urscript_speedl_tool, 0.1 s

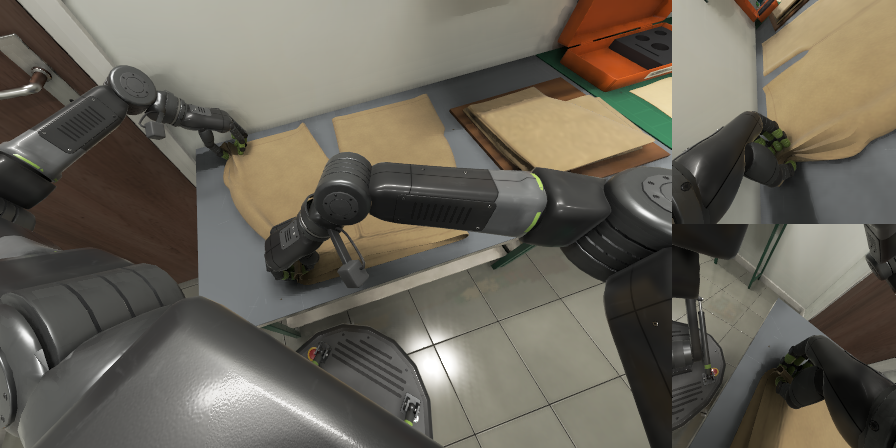R -106 438 146, 0 100 0, -97 0 -24, 6, tips 16 41 120, 21 60 123, 4 64 124, -13 64 122, -28 66 109. L -309 437 471, 0 100 0, -90 0 -44, 22, tips 15 -29 124, 21 -65 124, 4 -67 124, -13 -64 122, -28 -66 109. Base. Head 29 52. Camera 452, -7 87 49, 100 8 0

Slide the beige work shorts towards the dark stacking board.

speedl(in_tool([-0.006, -0.014, 0.000, 0.00, 0.00, 0.00]), a=5) # right
rq_move(255) # right
set_thumb([0.000, 0.000, 0.000]) # right
set_index([-0.009, -0.013, 0.004]) # right
set_middle([0.000, 0.000, 0.000]) # right
set_ring([0.000, -0.016, -0.008]) # right
set_little([0.000, -0.014, 0.000]) # right
speedl(in_tool([0.000, 0.000, 0.000, 0.00, 0.00, 0.00]), a=5) # left
rq_move(255) # left
set_thumb([0.012, -0.080, -0.023]) # left
set_index([0.000, 0.033, -0.010]) # left
set_middle([0.000, 0.024, -0.001]) # left
set_ring([0.000, 0.000, 0.000]) # left
set_little([0.000, 0.000, 0.000]) # left
set_base([0.000, 0.000, 0.00])
set_head([0.00, 0.00])
